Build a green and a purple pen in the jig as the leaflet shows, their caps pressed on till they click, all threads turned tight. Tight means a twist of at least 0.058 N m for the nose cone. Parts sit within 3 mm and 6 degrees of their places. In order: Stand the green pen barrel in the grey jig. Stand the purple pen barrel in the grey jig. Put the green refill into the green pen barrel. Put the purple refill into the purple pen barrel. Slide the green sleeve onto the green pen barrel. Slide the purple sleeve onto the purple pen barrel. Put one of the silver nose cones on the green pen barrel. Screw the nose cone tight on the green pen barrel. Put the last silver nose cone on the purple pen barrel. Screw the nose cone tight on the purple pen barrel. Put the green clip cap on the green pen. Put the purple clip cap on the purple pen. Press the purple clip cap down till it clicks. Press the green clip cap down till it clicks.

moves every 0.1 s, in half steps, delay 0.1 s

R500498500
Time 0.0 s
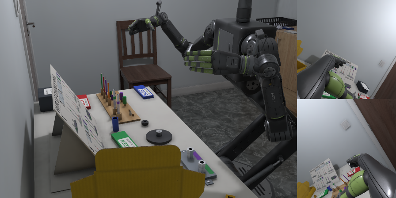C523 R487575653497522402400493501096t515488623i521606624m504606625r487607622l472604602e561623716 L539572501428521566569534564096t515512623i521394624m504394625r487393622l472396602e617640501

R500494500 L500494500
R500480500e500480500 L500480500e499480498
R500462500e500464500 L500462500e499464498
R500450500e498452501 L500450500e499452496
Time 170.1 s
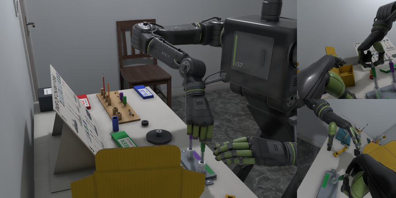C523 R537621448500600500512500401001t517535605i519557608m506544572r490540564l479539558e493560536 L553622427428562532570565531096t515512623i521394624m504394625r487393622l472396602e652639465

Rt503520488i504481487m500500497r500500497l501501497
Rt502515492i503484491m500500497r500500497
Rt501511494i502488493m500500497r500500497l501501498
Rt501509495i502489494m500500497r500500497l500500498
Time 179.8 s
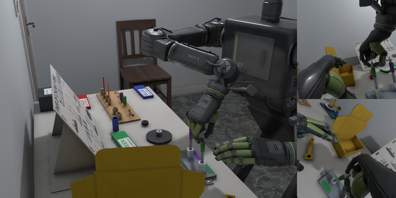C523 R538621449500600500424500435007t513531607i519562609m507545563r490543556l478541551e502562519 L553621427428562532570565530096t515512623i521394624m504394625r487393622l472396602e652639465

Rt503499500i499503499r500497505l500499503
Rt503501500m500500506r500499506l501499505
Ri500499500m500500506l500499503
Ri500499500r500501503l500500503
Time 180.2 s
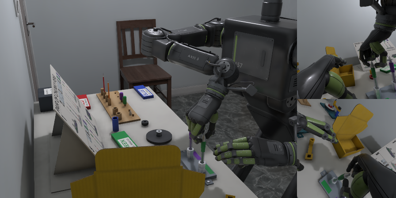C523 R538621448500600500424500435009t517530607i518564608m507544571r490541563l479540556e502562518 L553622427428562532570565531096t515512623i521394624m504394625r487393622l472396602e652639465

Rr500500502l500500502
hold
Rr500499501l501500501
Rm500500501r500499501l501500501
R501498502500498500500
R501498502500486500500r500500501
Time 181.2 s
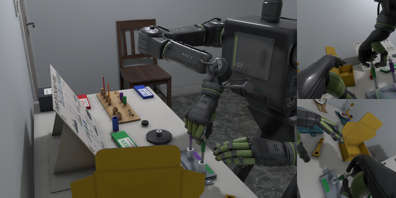C523 R538621448500600501453501412009t517530607i518564608m507544574r490540566l479540559e497561526 L553622427428562532570565531096t515512623i521394624m504394625r487393622l472396602e652639464

R501498502497422499500
R500496500498434501500
R500496500498452501500
R501498502499474498500
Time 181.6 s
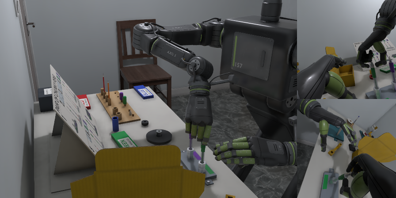C523 R538621448499600500499500400009t517530607i518564608m507544574r490540566l479540559e493560534 L553622427428562532570565531096t515512623i521394624m504394625r487393622l472396602e652639464

R499498503499490498500
hold
R501498502
Rt500505500i500495500
hold
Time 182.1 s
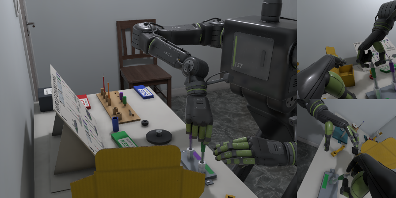C523 R537621448500600500503500400008t517530607i518564608m507544574r490540566l479540559e493560535 L553622427428562532570565531096t515512623i521394624m504394625r487393622l472396602e652639464

Ri500495500
Ri501495500
Rt501500498i501497498
Rt502509493i502490493m500500497r500500497l500500498
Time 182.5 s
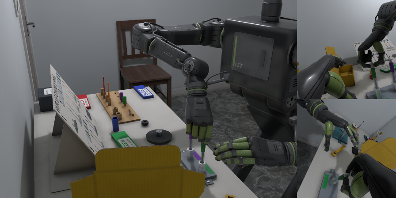C523 R537621448500600500503500400002t517534607i518558608m507544574r490540566l479540559e493560535 L553622427428562532570565531096t515512623i521394624m504394625r487393622l472396602e652639464

Rt503518488i504484488
Rt503520488i504482488m500500497r500500497l500500497
Rt502521488i504481488m500500497r500500497
Rt502521487i504480487m500500497r500500497l501501498
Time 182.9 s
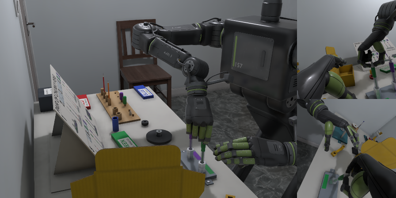C523 R537621448500600500503500400001t518535606i518557607m507544571r490540563l479540556e493560535 L553622427428562532570565531096t515512623i521394624m504394625r487393622l472396602e652639464

Rm500500497r500500497l501501498
Ri504480486m500500497r500500497l500501498
hold
R501498504500502500500m500500497r500501497l500500498
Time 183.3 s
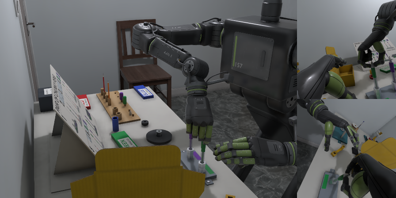C523 R537621448500600500503499400000t518535606i519557608m507544567r490540559l479541554e493560535 L553622427428562532570565531096t515512623i521394624m504394625r487393622l472396602e652639464

R500498504500518500500
R501498504500538500500m500500497l500501498
R501498504500548500500m500501498r499501499e510498475
R501498504500548500500
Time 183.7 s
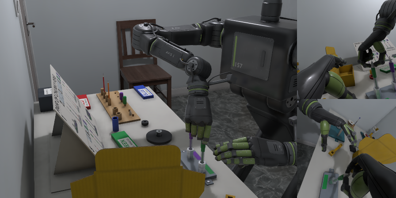C523 R537621448500600499485500401000t517535606i519557608m507544564r491541557l478541552e494561533 L553622427428562532570565531096t515512623i521394624m504394625r487393622l472396602e652639465

R501498504501548502500
R502498506501550502500t504521486i504479485r500502499
R502498506500550500500
R501498504502550499500e520500463
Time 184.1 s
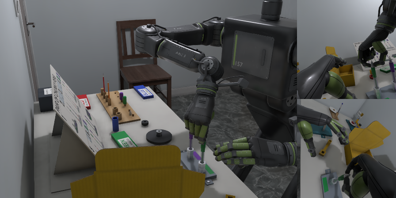C523 R538621448500600499451499413001t515536606i519558608m507545563r490543556l478542551e497562526 L553622427428562532570565531096t515512623i521394624m504394625r487393622l472396602e652638465

R501498504502550499500
R502498506500546500500
R502498506500530500500
hold
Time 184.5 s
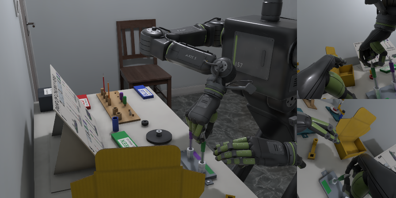C523 R538621448500600499425500434000t514536606i519558608m507545563r490543556l478542551e502563519 L553622427428562532570565531096t515512623i521394624m504394625r487393622l472396602e652639465

hold
R501498504502518499500
R501498504502536499500t508521486
R501498504500542500500e524504468
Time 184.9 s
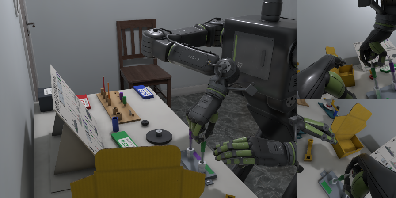C523 R538621448500600500418500443000t513536606i519557608m507545563r490543556l478542551e504563516 L553622427428562532570565531096t515512623i521394624m504394625r487393622l472396602e652639465

R502498506500538500500
R502498506500524500500
R501498504502510499500
hold
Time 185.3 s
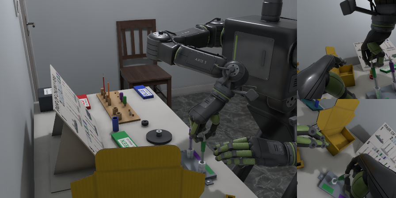C523 R538621448500600500407500462000t513536606i519557608m507545563r490543556l478542551e507564512 L553622427428562532570565531096t515512623i521394624m504394625r487393622l472396602e652639465

hold
Rt507517490i502484489
Rt503506497i501494497
Rt500499500i500501500
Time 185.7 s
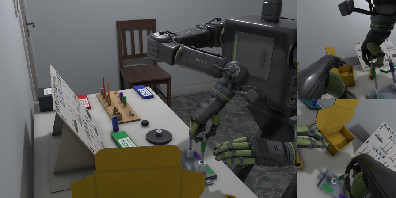C523 R538621449500600500407500463000t514536606i520557608m507545563r490543556l478542551e507564512 L553622427428562532570565531096t515512623i521394624m504394625r487393622l472396602e652639465

Rt499496500i499503500
Rt499494501i499505500
Rt502493500i499507499m500499505r500498504l501498502
R501498502t503497500i498504499m500498507r500499503l500499503
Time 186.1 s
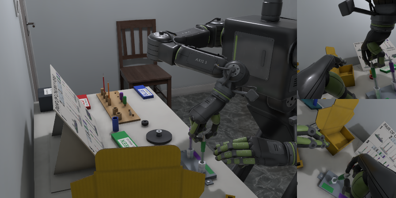C523 R538621449500600500407500463009t513530607i519563608m507544564r490543557l478541552e507564512 L553622427428562532570565531096t515512623i521394624m504394625r487393622l472396602e652639465

Rt504500500m500499507r500498507l500498506
Rm499500506r500500504
Rr500500502l500500503
Rr500500502l501500502
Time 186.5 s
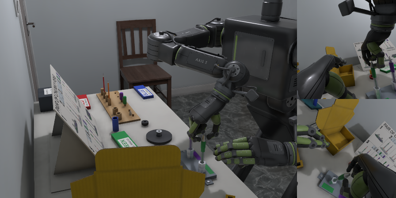C523 R538621449500600501407500463009t517530607i518565608m506543573r490541563l478540558e507564512 L553622427428562532570565531096t515512623i521394624m504394625r487393622l472396602e652639465

Rm500500501
Rm500500501r500500502
R501494502t500499500i500501500r500500502l500500501
R499472503
R498448505r500499501e499466503
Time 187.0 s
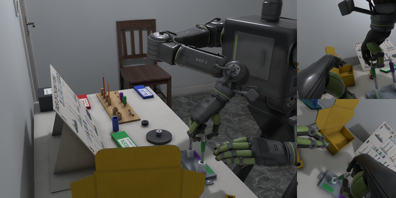C523 R538619449500600500407500463010t517529606i518566608m506543574r490541565l479539559e507563512 L553622427428562532570565531096t515512623i521394624m504394625r487393622l472396602e652639465

R491436521r500499501e489442517
R480440539e481422535
R463466563500502500500e468436557
R450494583500504500500e457470574
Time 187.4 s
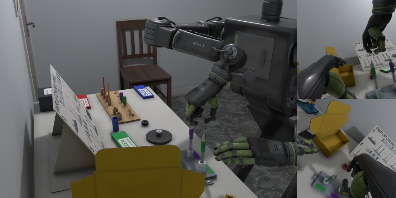C523 R534608456500600500407500463010t517529607i518566608m506543574r490540566l479539559e503550519 L553622427428562532570565531096t515512623i521394624m504394625r487393622l472396602e652639465

R445512593500504500500e449496587
R443520594500504500500e453506592
R443524594500504500500e461508596
R444522591500506500500
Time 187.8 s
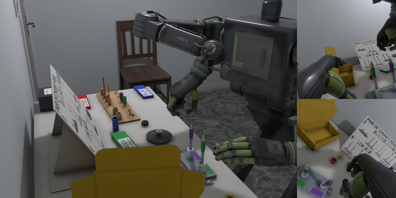C523 R521612475500600499406500466010t517529607i518566608m506543574r490540566l479539559e493550539 L553622427428562532570565531096t515512623i521394624m504394625r487393622l472396602e652639465

R445520593502506499500
R445522593502504499500
R445522593500504500500
R445522593500506500500e500512626
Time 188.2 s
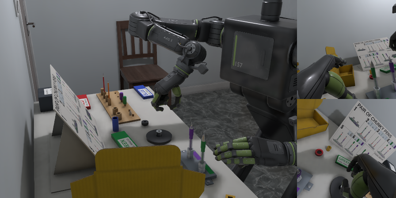C523 R509617495500600500405500469010t517529607i518566608m506543574r490540566l479539559e488554564 L553622427428562532570565531096t515512623i521394624m504394625r487393622l472396602e652639465

R443522594500506500500e513520627
R445520593501506502500e523526630
R445520593
R444522591500504500500
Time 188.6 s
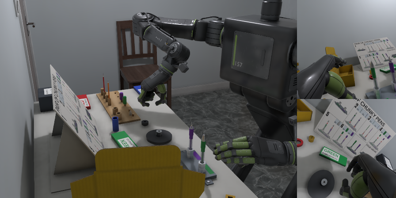C523 R497622515500600500404500473010t517529607i518566608m506543574r490540566l479539559e493558592 L553621427428562532570565531096t515512623i521394624m504394625r487393622l472396602e652638465

R445522593500506500500
R445522593
R444520591500504500500
R445522588500506500500
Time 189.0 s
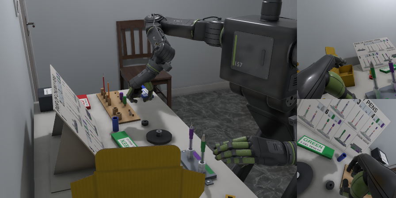C523 R485627535500600500403500476010t517529607i518566608m506543574r490540566l479539559e508563617 L553621427428562532570565530096t515512623i521394624m504394625r487393622l472396602e652638465

R449532581
R459542567501504502500
R475548541
R489544517
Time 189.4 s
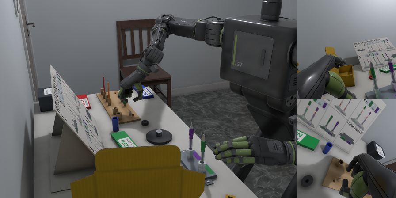C523 R476636549500600500402500479010t517529607i518566608m506543574r490540566l479539559e518565626 L553621427428562532570565530096t515512623i521394624m504394625r487393622l472396602e652638465

R497526503
hold
hold
hold
hold
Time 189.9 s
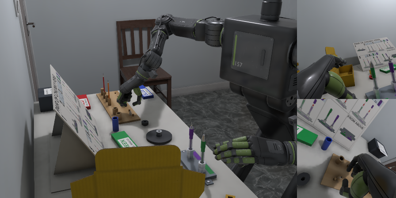C523 R476639550500600500402500479010t517529607i518566608m506543574r490540566l479539559e518565626 L553621427428562532570565530096t515512623i521394624m504394625r487393622l472396602e652638465

hold
R500498494
R499498492
hold
hold
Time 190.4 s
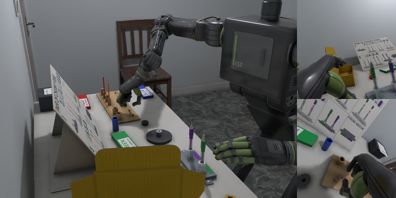C523 R475639549500600500402500479010t517529607i518566608m506543574r490540566l479539559e517565625 L553621427428562532570565530096t515512623i521394624m504394625r487393622l472396602e652638465

R502502499
R503522501502500499500
R503544501
R500548500
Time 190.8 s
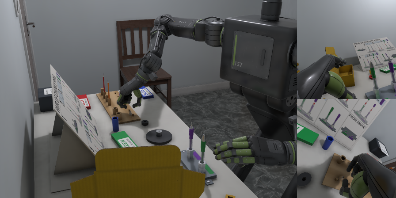C523 R476644549500600501402500479010t517529607i518566608m506543574r490540566l479539559e515566624 L553621427428562532570565530096t515512623i521394624m504394625r487393622l472396602e652638465

R502540499
R502520499
hold
hold
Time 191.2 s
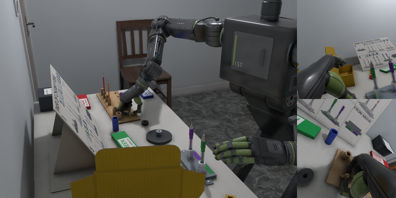C523 R476650549500600501402500479010t517529607i518566608m506543574r490540566l479539559e513567622 L553621427428562532570565530096t515512623i521394624m504394625r487393622l472396602e652638465

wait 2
Rt500505500i500495500
hold
Ri500495500
Ri500495500
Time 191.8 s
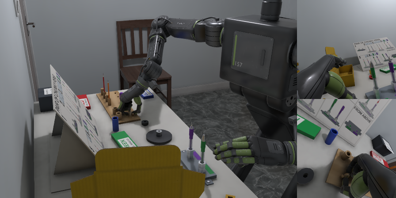C523 R476650549500600501402500479004t517533607i518562608m506543574r490540566l479539559e513567622 L553621427428562532570565530096t515512623i521394624m504394625r487393622l472396602e652638465

Ri500495500
Rt501497500i501495500
Rt500499499i500499499
Rt501502498i501498498m500501499r500500498l500500499
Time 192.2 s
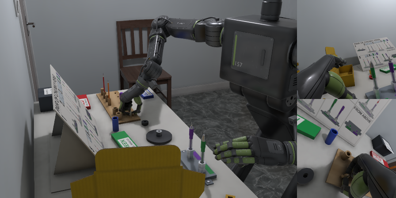C523 R476650549500600501402500479003t518532607i519557608m506543574r490540566l479539559e513567622 L553621427428562532570565530096t515512623i521394624m504394625r487393622l472396602e652638465

Rt500504498m500500497r500500497l501500497
Rt500504499i500497499
Rm500500497r500500497l501500497
Rt500503499m500500497r500500497
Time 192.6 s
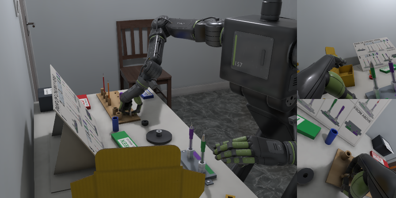C523 R476650549500600501402500479001t517534606i518557608m506543571r490540563l479539556e513567622 L553621427428562532570565530096t515512623i521394624m504394625r487393622l472396602e652638465

Ri501496499m500500497r500500497l500500498
R502484495t501504499m500500497r500500497l500500498
R505458492500498500500i501496498m500500497l500501498
R516438475500484500500
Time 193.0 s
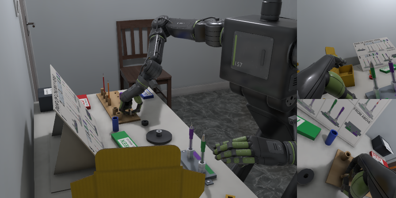C523 R476646549500600501402500478001t518534606i519557608m506543567r491540559l479540554e514566623 L553621427428562532570565530096t515512623i521394624m504394625r487393622l472396602e652638465

R534432447500464500500m500501498r499501499l500501499
R549440424500446500500
R557450413500436500500
R560458409500430500500t500504498r500501499e468486471 Le500502500
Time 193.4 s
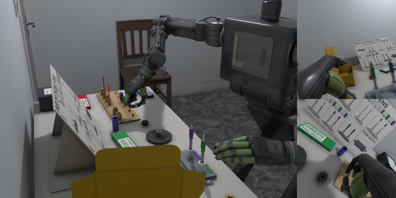C523 R485633535500600501416500446001t518534606i519557608m506544565r490541558l478541553e513565622 L553621427428562532570565530096t515512623i521394624m504394625r487393622l472396602e652638465

R560462409500426500500e464480460
R558460410500424500500e459478453
R559462412499422498500e456476446
R558462415499422498500
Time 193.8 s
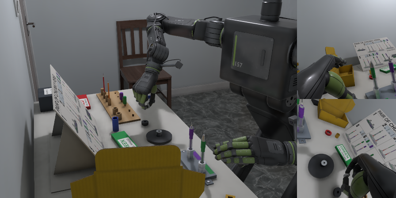C523 R498625516500600501458501409001t518534606i519557608m506544565r490541558l478541553e504560612 L553621427428562532570565530096t515512623i521394624m504394625r487393622l472396602e652639465

R554462416499422498500
R556462415500422500500
R555462413498422501500
R559462412499422498500
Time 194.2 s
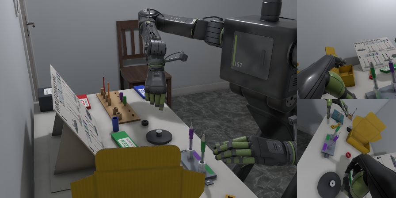C523 R510617497499600501514501401001t518534606i519557608m506544565r490541558l478541553e494553594 L553621427428562532570565530096t515512623i521394624m504394625r487393622l472396602e652639465

R559462412499424498500
R561460411500424500500e475488375
R563460411498428501500
R561468416497436499500
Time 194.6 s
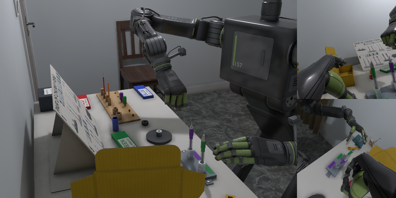C523 R522609478499600500564501423001t518534606i519557608m506544565r490541558l478541553e489551567 L553622427428562532570565531096t515512623i521394624m504394625r487393622l472396602e652639465

R553484429499448498500
R537506450500462500500
R520530473498476501500e505520451
R509532490498486501500
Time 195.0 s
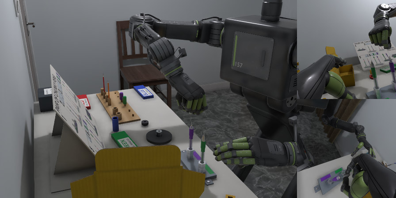C523 R531610466499600500584501446001t518535606i519557608m506544565r490541558l478541553e490555548 L553622427428562532570565531096t515512623i521394624m504394625r487393622l472396602e652639465

R503516501
hold
R499498503500500500500
hold
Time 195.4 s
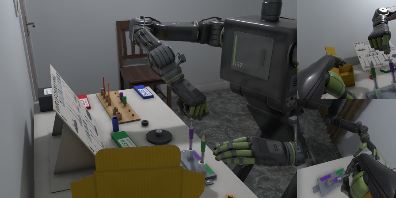C523 R531613466499600500585501448001t518535606i519557608m506544565r490541558l478541553e490556547 L553622427428562532570565531096t515512623i521394624m504394625r487393622l472396602e652639465

hold
R501504504498500501500
R502510506
R500514504
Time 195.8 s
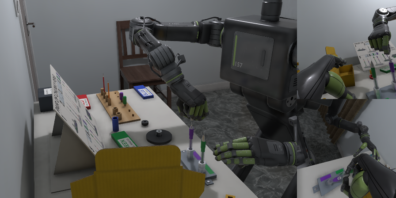C523 R531614466499600499585500448001t518535606i519557608m506544565r490541558l478541553e490557548 L553622427428562532570565531096t515512623i521394624m504394625r487393622l472396602e652639465

R501514502
R501518502t500503499i500495497r500501499
R501522504
R501522502
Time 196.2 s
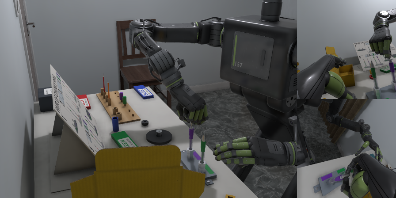C523 R531618466499600499585500448001t518534606i518557608m506544565r490542557l478541553e489560548 L553622427428562532570565531096t515512623i521394624m504394625r487393622l472396602e652639465

R501516502
R501508502
hold
hold
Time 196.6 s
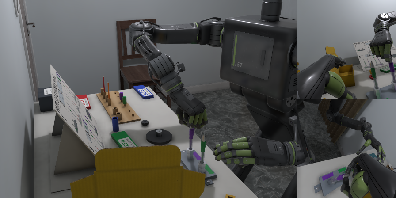C523 R531620466499600499585500448001t518534606i519557607m506544565r490542557l478541553e489561547 L553622427428562532570565531096t515512623i521394624m504394625r487393622l472396602e652639465

hold
hold
hold
Rt501506497i501494497
R501498502500506500500t501509495i502491495l500501499
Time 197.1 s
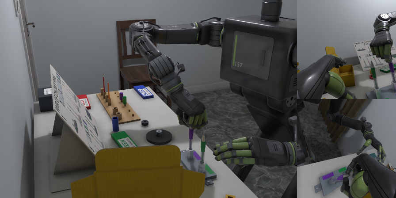C523 R531621466499600499585500448002t518534606i518557608m506544565r490542557l478541553e489561547 L553622427428562532570565531096t515512623i521394624m504394625r487393622l472396602e652639465

R501498502500526500500m500500499e499478513
R499498503500544500500t501510496r500501499
R500498504500556500500m500501498l500500499
R500498504500560500500
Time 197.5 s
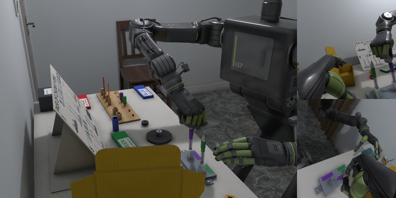C523 R531621466499600500572500430001t518534606i519557608m506544564r490543557l478542552e489555551 L553622427428562532570565531096t515512623i521394624m504394625r487393622l472396602e652639464

R501498504501560502500
R501498504500560500500
R501500504500558500500
R501500504500558500500
